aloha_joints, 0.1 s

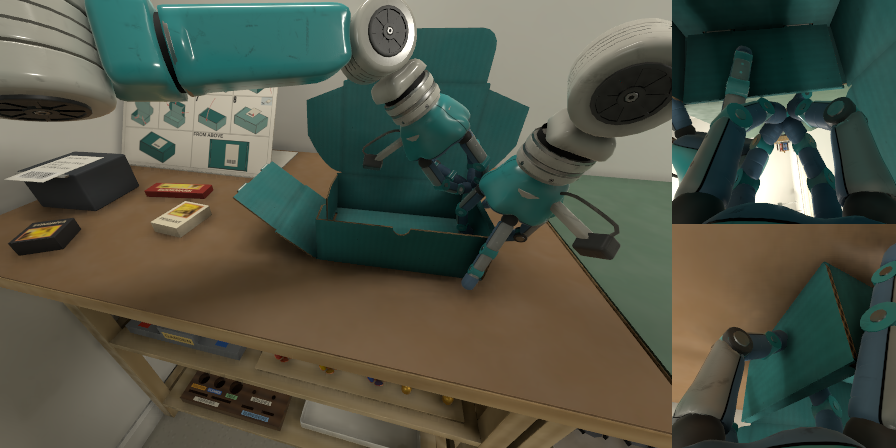R joints 63 40 -72 98 59 -69 -2, 494 -116 34, 28 16 -95, 24 94 23, 4, tips 0 -4 120, 85 0 117, 0 13 121, -77 0 121. L joints 67 18 -60 71 81 -52 -79, 526 -88 102, 13 -67 -74, 72 57 -39, 9, tips 0 13 123, 7 0 122, 0 -10 123, -7 0 122. Torso joints 495. Base. Head 13 34. Camera 162 20 257, 81 18 -56, 22 -98 0
[1.164, 0.310, -1.045, 1.237, 1.414, -0.916, -1.381, 0.07, 0.000, 0.013, 0.123, 0.007, 0.000, 0.122, 0.000, -0.010, 0.123, -0.007, 0.000, 0.122, 1.107, 0.698, -1.256, 1.714, 1.036, -1.211, -0.026, 0.03, 0.000, -0.004, 0.120, 0.085, 0.000, 0.117, 0.000, 0.013, 0.121, -0.077, 0.000, 0.121, 0.495, 0.000, 0.000, 0.000, 0.220, 0.599]

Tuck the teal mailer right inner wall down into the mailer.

[1.134, 0.451, -1.003, 1.404, 1.423, -0.990, -1.122, 0.64, 0.000, 0.048, 0.124, 0.047, 0.000, 0.124, 0.000, -0.047, 0.124, -0.051, 0.000, 0.123, 1.100, 0.686, -1.266, 1.690, 1.033, -1.206, -0.033, 0.00, 0.000, 0.015, 0.106, 0.085, 0.000, 0.117, 0.000, -0.017, 0.097, -0.076, 0.000, 0.122, 0.495, 0.000, 0.000, 0.000, 0.220, 0.599]
